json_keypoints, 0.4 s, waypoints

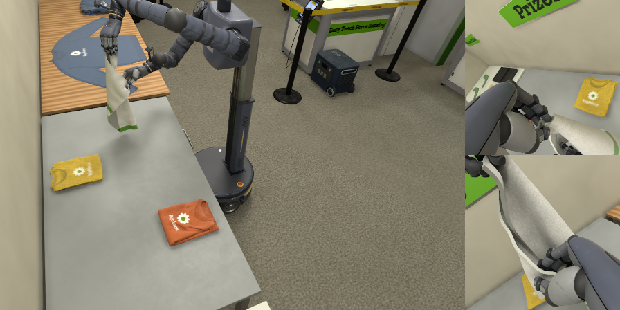R 592 112 1175, 53 74 -41, 80 -60 -5, 0, tips 16 45 122, 22 58 125, 4 58 125, -12 53 122, -28 55 109. L 633 63 1338, 6 7 -100, -62 -78 -9, 2, tips 12 -41 123, 21 -56 125, 3 -60 126, -12 -57 121, -28 -59 109. Base. Camera 718 1495 2026, -34 -63 -69, -91 40 8
{"right": {"points": [527.9, 22.9, 1223.7, 584.0, 117.8, 1175.3, 600.0, 105.7, 1174.2], "thumb": [16.4, 45.2, 121.8], "index": [21.9, 57.8, 124.9], "middle": [3.6, 58.4, 124.7], "ring": [-12.2, 53.4, 121.6], "little": [-27.9, 55.4, 109.1]}, "left": {"points": [625.9, 54.4, 1457.7, 625.9, 54.6, 1337.2, 639.4, 71.6, 1339.2], "thumb": [11.6, -41.1, 122.7], "index": [21.4, -56.0, 125.1], "middle": [3.1, -59.7, 126.3], "ring": [-12.3, -57.1, 121.5], "little": [-27.7, -58.7, 109.4]}, "base": [0.0, 0.0, 0.000]}

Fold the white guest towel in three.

{"right": {"points": [527.8, 22.9, 1223.7, 583.9, 117.8, 1175.4, 599.9, 105.7, 1174.3], "thumb": [19.2, 68.7, 109.5], "index": [20.1, 40.9, 117.8], "middle": [4.3, 49.9, 120.8], "ring": [-12.2, 53.3, 121.6], "little": [-27.0, 55.8, 109.1]}, "left": {"points": [627.4, 55.3, 1453.6, 621.2, 47.4, 1332.3, 646.3, 78.8, 1335.6], "thumb": [15.5, -28.9, 124.4], "index": [20.4, -64.3, 125.2], "middle": [4.6, -64.2, 125.0], "ring": [-12.3, -64.4, 121.5], "little": [-27.9, -66.4, 109.4]}, "base": [0.0, 0.0, 0.001]}
